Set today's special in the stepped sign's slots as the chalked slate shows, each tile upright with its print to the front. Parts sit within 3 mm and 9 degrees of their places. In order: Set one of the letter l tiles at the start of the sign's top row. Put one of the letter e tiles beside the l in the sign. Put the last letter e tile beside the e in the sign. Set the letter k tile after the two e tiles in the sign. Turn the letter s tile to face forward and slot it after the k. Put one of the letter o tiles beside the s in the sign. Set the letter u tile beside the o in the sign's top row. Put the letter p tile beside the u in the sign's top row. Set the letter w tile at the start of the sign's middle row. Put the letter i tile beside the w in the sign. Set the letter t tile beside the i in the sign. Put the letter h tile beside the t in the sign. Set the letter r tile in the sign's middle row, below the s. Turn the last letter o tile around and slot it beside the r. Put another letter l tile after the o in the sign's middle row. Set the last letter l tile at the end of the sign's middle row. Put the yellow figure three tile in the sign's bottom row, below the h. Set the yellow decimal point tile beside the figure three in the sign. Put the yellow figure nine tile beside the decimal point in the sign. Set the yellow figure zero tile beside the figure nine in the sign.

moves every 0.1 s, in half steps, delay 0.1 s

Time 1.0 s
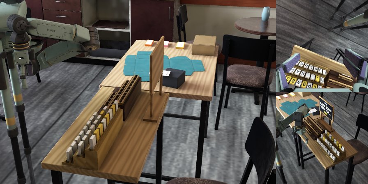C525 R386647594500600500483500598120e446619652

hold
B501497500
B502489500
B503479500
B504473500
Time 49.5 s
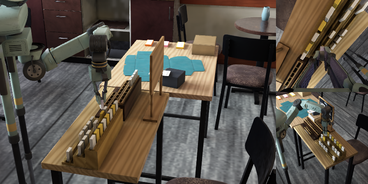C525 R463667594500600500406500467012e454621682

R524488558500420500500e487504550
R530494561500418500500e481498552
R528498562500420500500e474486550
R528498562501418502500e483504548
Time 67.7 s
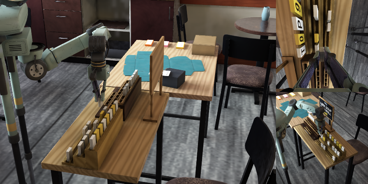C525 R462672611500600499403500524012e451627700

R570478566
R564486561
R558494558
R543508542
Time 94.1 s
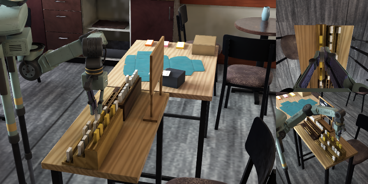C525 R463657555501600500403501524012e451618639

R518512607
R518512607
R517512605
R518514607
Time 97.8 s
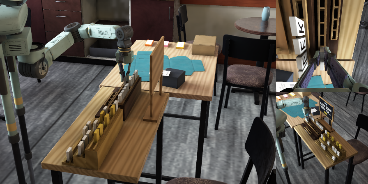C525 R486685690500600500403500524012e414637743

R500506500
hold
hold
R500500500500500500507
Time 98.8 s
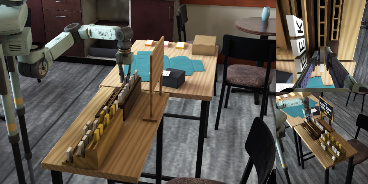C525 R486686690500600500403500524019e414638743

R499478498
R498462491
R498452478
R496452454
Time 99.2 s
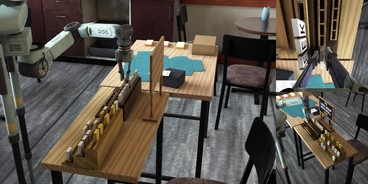C525 R486681690500600500403500524019e414636743

R493458428
R490466407
R490474400
R489480392
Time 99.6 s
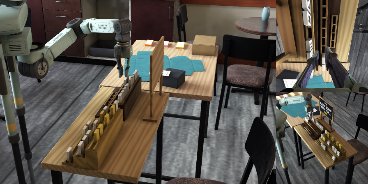C525 R484672675500600500403500524019e421629737

R489484392
R489484392
R489484392
R489484392
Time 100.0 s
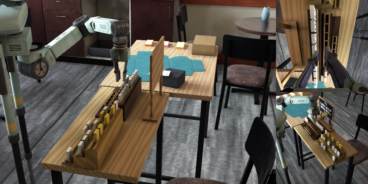C525 R482668652500600501403500524019e432623725

R489484392
R490486394e550496425
R490488394e554512421
R488492398
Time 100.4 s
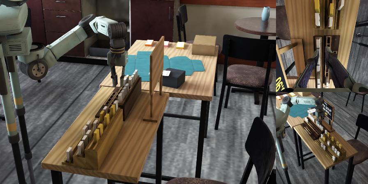C525 R480664628500600501403500524019e443619709

R489498408
R493510425
R495522444
R497528471
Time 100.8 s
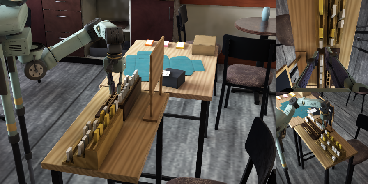C525 R478664608500600501403500524019e451619692

R499526493
R501520502
R501512502
R500506500
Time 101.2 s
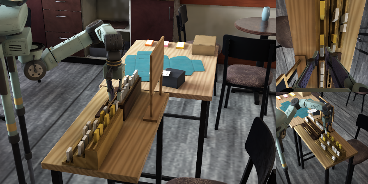C525 R477669604500600500403500524019e452621690

hold
hold
hold
R500508500
R500518500
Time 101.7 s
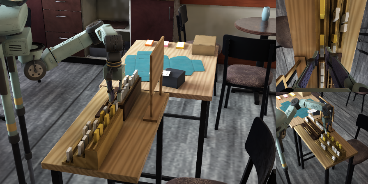C525 R477670604500600500403500524019e453622690

R500526500
R500526500
R500520500
R500512500
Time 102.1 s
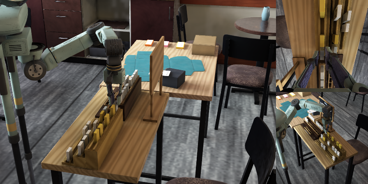C525 R477675604500600500403500524019e453624691

hold
hold
R500500500500500500491
hold
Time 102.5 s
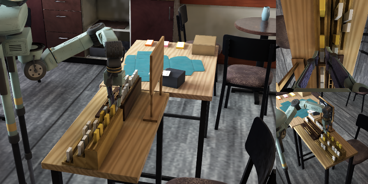C525 R477677604500600500403500524019e454625691

hold
hold
hold
hold
R500490500500500500497
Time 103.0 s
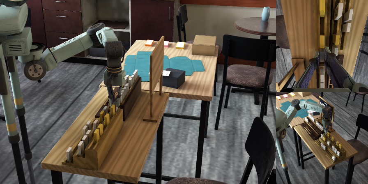C525 R477677604500600500403500524012e454625691

R500478500
R500464503
R500452510
R503446532
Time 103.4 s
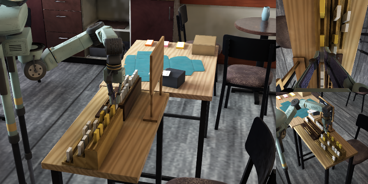C525 R477672605500600500403500524012e453623691

R505448556
R507466580
R508486597
R509504602
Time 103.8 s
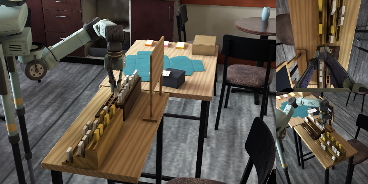C525 R478662616500600500403501524012e448619699

R509512602
R510518603
R509520602
R509520602
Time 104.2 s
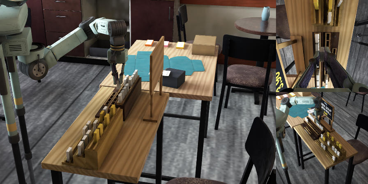C525 R480664639500600500403501524012e439624717

R509520605
R509520602
R510522600
R508526595e442500543
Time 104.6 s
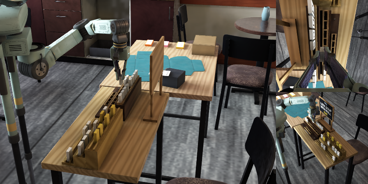C525 R482668661500600500403500524012e429630731

R507530580e446492535
R504532561
R503536541
R502532519
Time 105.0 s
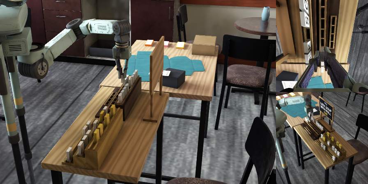C525 R483675679500600500403500524012e418632739

R502526506
R500518500
R500512500
hold
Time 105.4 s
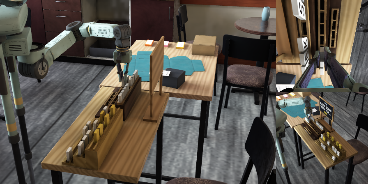C525 R483681681500600500403500524012e417635741

hold
hold
R499504498
R499510498
R500514500
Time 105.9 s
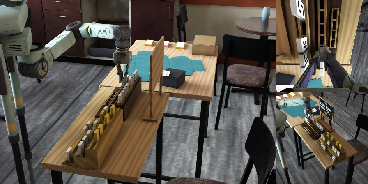C525 R483682681500600500403500524012e417635741

R500516500
R500516500
R500514500
hold
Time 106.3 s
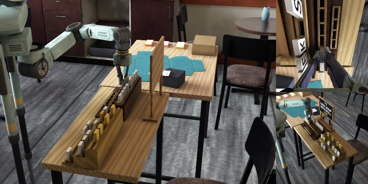C525 R483685681500600500403500524012e417637741

R500502500
hold
hold
R500500500500500500507
hold
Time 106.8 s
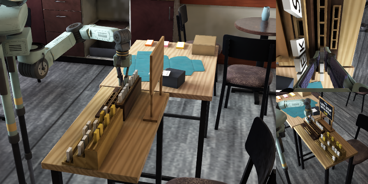C525 R483686681500600500403500524012e417637741

hold
hold
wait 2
R500490500
R499476498
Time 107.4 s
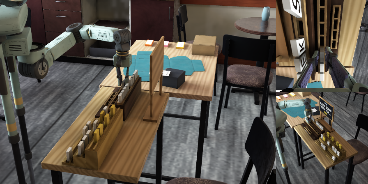C525 R483686681500600500403500524019e417637741

R497462490
R492456475
R484460449
R474470425
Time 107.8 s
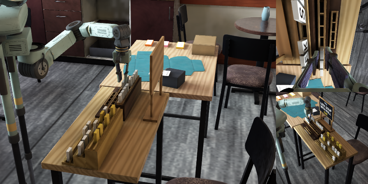C525 R483679679500600500403500524019e418634740

R469484409
R464494397
R463500396
R463502393
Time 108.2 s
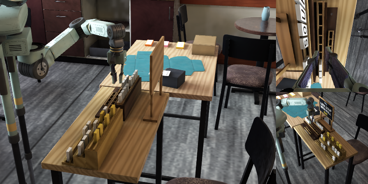C525 R476674660500600501403500524019e425628733

R463504396
R463504396
R466504399e560508435
R465504394e564514427
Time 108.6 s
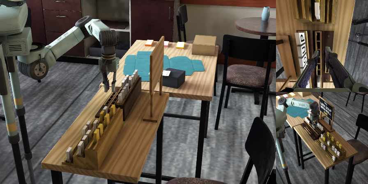C525 R468675637500600501403500524019e436623720

R465506394
R465504394
R464502397e550514410
R464504397e549522405
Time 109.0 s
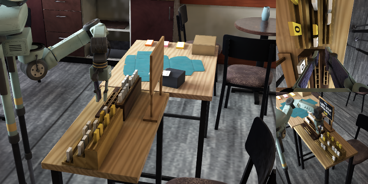C525 R460676613500600501403500524019e448622702

R466506399
R463504396
R465504394
R466504396e510500396
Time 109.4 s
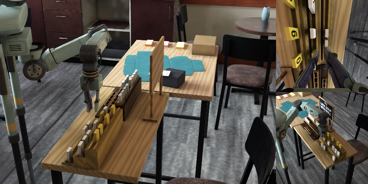C525 R453677591500600501403500524019e456624680

R464502397e513526393
R464504397e507530393
R464506397
R466506396
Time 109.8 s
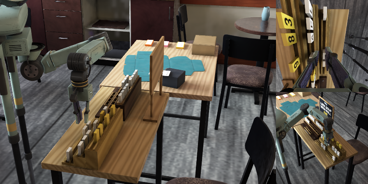C525 R445678568500600501403500524019e458627656

R468510402
R471516412
R477524431
R484530449
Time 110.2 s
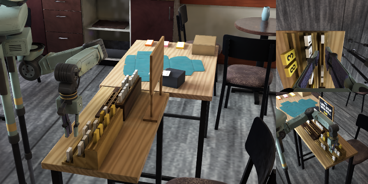C525 R438680546500600501403500524019e454628634

R494532474
R499528493
R500520500498500501500
R501512502
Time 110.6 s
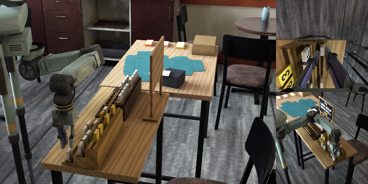C525 R435686539500600500403500524019e452632627

R501506502
hold
R500500500
hold
R500502500
R500508500
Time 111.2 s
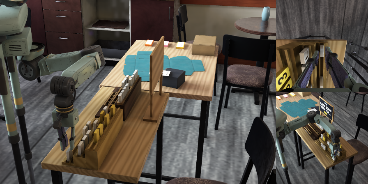C525 R435688539500600500403500524019e452633628

R500518500
R500524500
R500526500
R500520500
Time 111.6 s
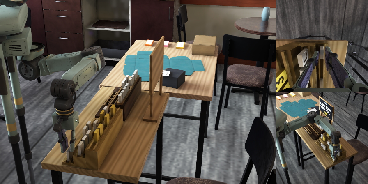C525 R435692539500600500403500524019e453634628

R500512500
R500506500
hold
hold
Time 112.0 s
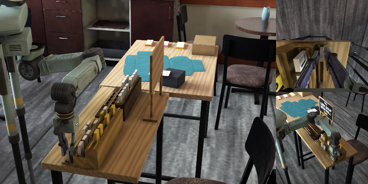C525 R435695539500600500403500524019e453635628

R500500500500500500491
hold
hold
hold
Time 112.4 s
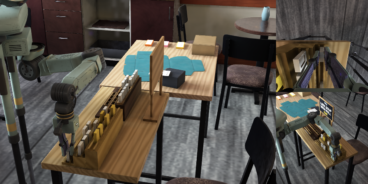C525 R435695539500600500403500524012e453636628

hold
R500500500500500500497
hold
hold
